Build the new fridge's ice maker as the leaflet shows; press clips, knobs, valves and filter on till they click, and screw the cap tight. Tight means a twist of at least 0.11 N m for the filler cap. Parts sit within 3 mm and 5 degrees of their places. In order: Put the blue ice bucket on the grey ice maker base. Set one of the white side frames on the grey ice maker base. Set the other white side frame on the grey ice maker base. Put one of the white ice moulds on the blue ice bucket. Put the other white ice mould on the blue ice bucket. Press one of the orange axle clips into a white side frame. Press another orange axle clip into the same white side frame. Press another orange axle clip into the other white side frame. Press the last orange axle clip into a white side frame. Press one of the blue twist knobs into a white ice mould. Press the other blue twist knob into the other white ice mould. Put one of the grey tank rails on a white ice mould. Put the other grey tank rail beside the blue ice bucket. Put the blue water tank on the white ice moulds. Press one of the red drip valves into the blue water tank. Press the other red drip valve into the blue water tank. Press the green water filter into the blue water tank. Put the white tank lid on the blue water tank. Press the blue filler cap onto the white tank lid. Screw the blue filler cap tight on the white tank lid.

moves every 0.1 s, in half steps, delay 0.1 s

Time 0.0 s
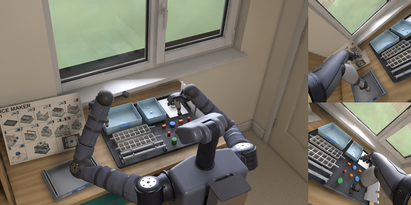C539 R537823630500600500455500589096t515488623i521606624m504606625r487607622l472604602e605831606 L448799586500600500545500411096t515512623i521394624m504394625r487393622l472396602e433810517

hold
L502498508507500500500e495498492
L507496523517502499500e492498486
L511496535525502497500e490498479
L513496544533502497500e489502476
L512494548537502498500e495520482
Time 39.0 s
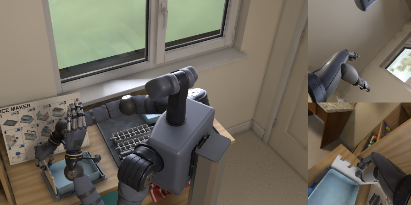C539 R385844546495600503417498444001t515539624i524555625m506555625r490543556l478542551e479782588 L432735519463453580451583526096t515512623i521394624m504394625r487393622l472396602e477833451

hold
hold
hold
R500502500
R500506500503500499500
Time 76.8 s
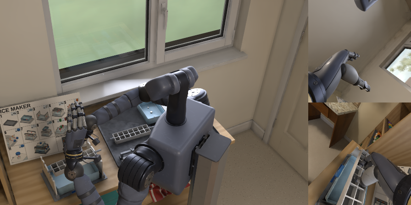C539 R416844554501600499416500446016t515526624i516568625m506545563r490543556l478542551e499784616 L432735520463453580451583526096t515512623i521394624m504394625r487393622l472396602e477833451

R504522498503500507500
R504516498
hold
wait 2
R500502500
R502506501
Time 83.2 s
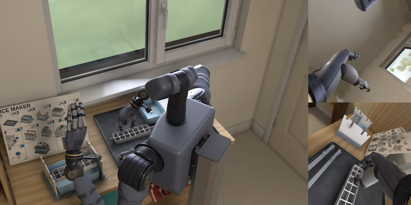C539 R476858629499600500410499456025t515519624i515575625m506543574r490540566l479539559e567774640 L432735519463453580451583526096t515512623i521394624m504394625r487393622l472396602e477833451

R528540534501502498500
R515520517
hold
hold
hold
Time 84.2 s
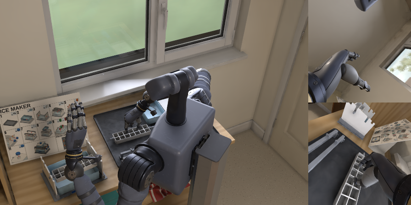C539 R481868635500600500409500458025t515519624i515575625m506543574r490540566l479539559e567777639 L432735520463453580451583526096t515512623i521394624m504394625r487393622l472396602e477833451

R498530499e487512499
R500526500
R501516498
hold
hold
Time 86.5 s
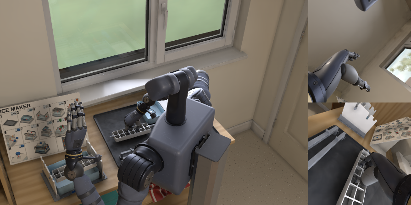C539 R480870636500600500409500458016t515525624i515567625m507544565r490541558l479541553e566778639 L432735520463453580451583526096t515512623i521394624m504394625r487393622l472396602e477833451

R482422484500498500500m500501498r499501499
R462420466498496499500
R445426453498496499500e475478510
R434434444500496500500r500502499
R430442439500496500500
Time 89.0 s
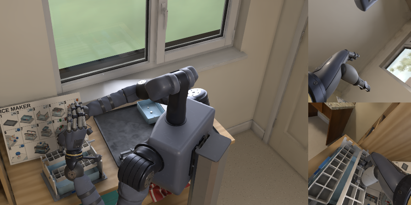C539 R406844570500600500416500446016t515525624i515567625m506545563r490543556l478541551e496781616 L432735520463453580451583526096t515512623i521394624m504394625r487393622l472396602e477833451

R502512497501500503500
R504520498501500506500
R504516498
hold
hold
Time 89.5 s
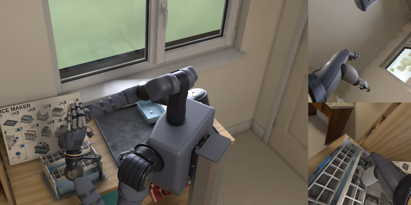C539 R407847569498600500416498446016t515525624i515567625m506545563r490543556l478541551e497782616 L432735520463453580451583526096t515512623i521394624m504394625r487393622l472396602e477833451

R500498500
hold
R502504501
R502508501
R500512500
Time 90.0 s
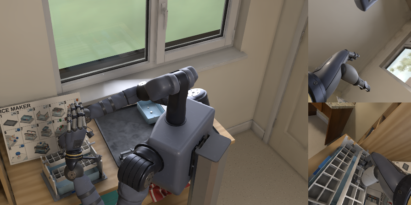C539 R407848569498600500416498446016t515525624i515567625m506545563r490543556l478541551e497783616 L432735519463453580451583526096t515512623i521394624m504394625r487393622l472396602e477833451

R498512499
R500510500
R500510500
R502510501
R502510501
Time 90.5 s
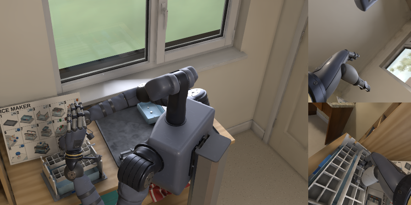C539 R406851569498600500416498446016t515525624i515567625m506545563r490543556l478541551e497784615 L432735519463453580451583526096t515512623i521394624m504394625r487393622l472396602e477833451

R499510502
R500510500
R500510500
R500512500
R500512500
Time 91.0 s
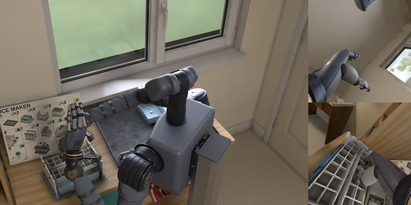C539 R407854569498600500416498446016t515525624i515567625m506545563r490543556l478541551e497786614 L432735519463453580451583526096t515512623i521394624m504394625r487393622l472396602e477833451

R500508500
R500504500t500519495
hold
hold
R500500500
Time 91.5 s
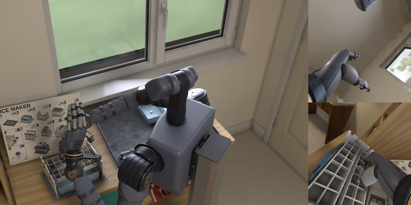C539 R407856569498600500416498446016t515525624i515567625m506545563r490543556l478541551e497787613 L432735519463453580451583526096t515512623i521394624m504394625r487393622l472396602e477833451

Rt500515496i502485496
Rt500505499i501495499
Rt500499500i500501500
Rt500498500i500502500
Rt500497500i500503500
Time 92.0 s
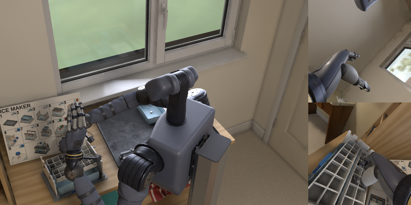C539 R407856569498600500416499446018t514524624i515569625m506545563r490543556l478541551e497787613 L432735519463453580451583526096t515512623i521394624m504394625r487393622l472396602e477833451

Rt500496500i500503500
hold
Ri500502500m500499505r500500503l500499503
Ri500502500m500499506r500500504
Rm500500507r500499504l501497504
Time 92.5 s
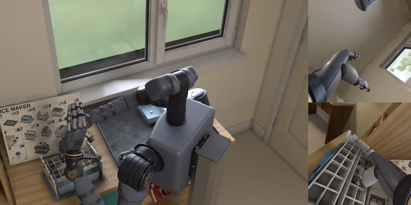C539 R407856569498600500416498446024t514520624i515573625m507544565r490543558l478541553e497787613 L432735519463453580451583526096t515512623i521394624m504394625r487393622l472396602e477833451

Rm500500506r500498506l501499504
Rm500500505r500497504l500499504
Rr500498503
R501496498500502500500r500500502l500500502
R501474498m500500501r500500502
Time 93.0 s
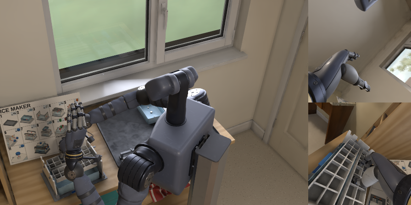C539 R406856569498600500416498446025t514519624i515574625m507543573r490540564l478539558e497787613 L432735519463453580451583526096t515512623i521394624m504394625r487393622l472396602e477833451

R503450502500506500500t501503500i500496500
R521436516500516500500t501507500i500492500e522462540
R543436530500526500500t501505500i501495500e541460555
R565448546500528500500t500501500i500498500e562470563
R579464555498526499500t500502500i500496500e577482561
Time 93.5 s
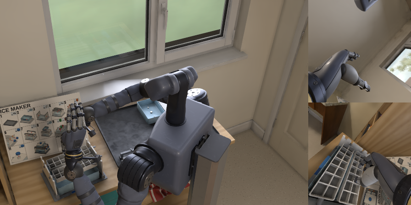C539 R413841573497600501409498459016t515525624i515568625m507543574r490540566l478539559e506778625 L432735519463453580451583526096t515512623i521394624m504394625r487393622l472396602e477833451

R582478557498530499500e581492552
R579488555498534499500t500503500e582498543
R582496557499536497500t500503501e583500536
R586498559499536497500t500499500i500499500
R589500561498534499500t500507499i501491498m500500499r500500499l501500499
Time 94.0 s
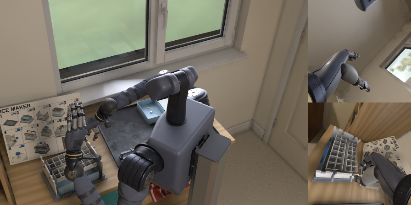C539 R433837588498600501401498485012t515527624i515565625m507543574r490540566l478539559e525777635 L432735520463453580451583526096t515512623i521394624m504394625r487393622l472396602e477833451

R591500562500534500500t500501500i500499500m499500500r500500501l500500501
R589500561501534498500t500507499i500495499m500500499r500500499l501500500
R589502561499532497500t500499501i499505501m500500501r500500501l500500501
R588502563499532497500e593472507
R589500561498532499500
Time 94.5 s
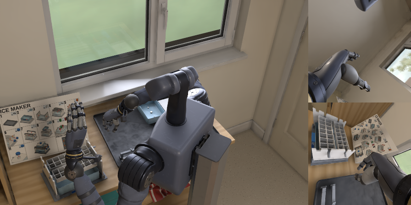C539 R460837607498600501402498521007t515531624i515562625m506543574r490540566l479539559e557774641 L432735520463453580451583526096t515512623i521394624m504394625r487393622l472396602e477833451

R589502561498534499500
R589506561501534498500
R587510560501534498500
R585516561498534499500
R585526561498534499500
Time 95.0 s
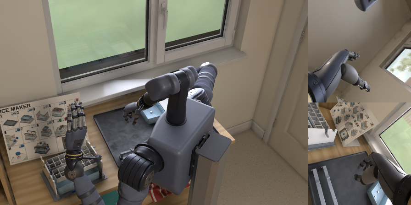C539 R482838622499600501412499548009t515530625i515564625m506544575r490540566l479539560e576767639 L432735520463453580451583526096t515512623i521394624m504394625r487393622l472396602e477833451

R584534558500534500500
R582544557501534498500
R579550555501534498500
R577554554500534500500
R574556554500534500500
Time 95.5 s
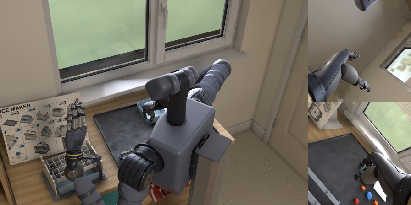C539 R504848638499600500432499574009t515530625i515564625m506544575r490540566l479539560e590759635 L432735519463453580451583526096t515512623i521394624m504394625r487393622l472396602e477833451

R574558552498532499500
R572556551498532499500
R559546542501526498500
R543534530501518498500
R524518515500510500500
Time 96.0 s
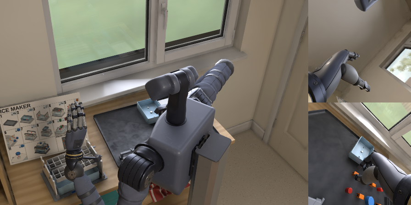C539 R523863652499600500457500590009t515530625i515564625m506544575r490540566l479539560e592758634 L432735520463453580451583526096t515512623i521394624m504394625r487393622l472396602e477833451

R507504504500504500500
hold
hold
hold
hold
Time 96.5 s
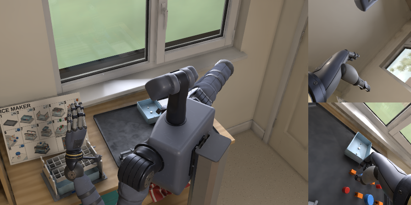C539 R526865654500600500461500592009t515530625i515564625m506544575r490540566l479539560e592758634 L432735519463453580451583526096t515512623i521394624m504394625r487393622l472396602e477833451

R496514502500498500500
R492530505501496498500
R495534504
R499532502
R500530500
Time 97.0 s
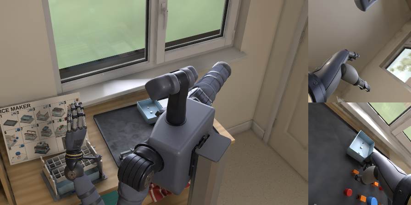C539 R525871655500600500459500591009t515530625i515564625m506544575r490540566l479539560e589762635 L432735520463453580451583526096t515512623i521394624m504394625r487393622l472396602e477833451

R500526500
R500516500
hold
hold
Rt500506500i501496500
Rt500507500i501495500
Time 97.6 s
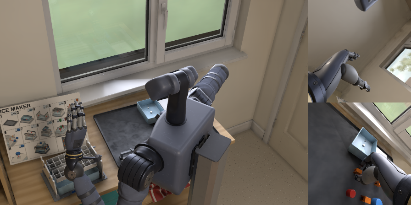C539 R525876655500600500459500591009t515530625i515564625m506544575r490540566l479539560e587766635 L432735520463453580451583526096t515512623i521394624m504394625r487393622l472396602e477833451

Rt500507500i501495500
Rt500506500i500495500
Rt500505498i500496498m500500499r500500499
Rt501510496i501490496m500500497r500500497l500500498
Rt501515494i502485494l501500497
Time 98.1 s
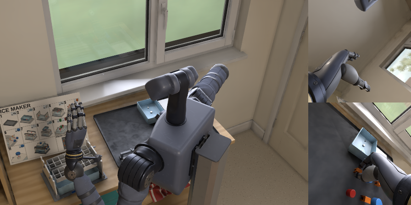C539 R525876655500600500459500591002t515535625i516560626m506543574r490540566l479539560e587766635 L432735519463453580451583526096t515512623i521394624m504394625r487393622l472396602e477833451

Rm500500497r500500497
Rm500500497r500500497l501501497
Rm500500497r500500497
Rm500500497r500500497l500500498
Rm500500497r500500497l500500498
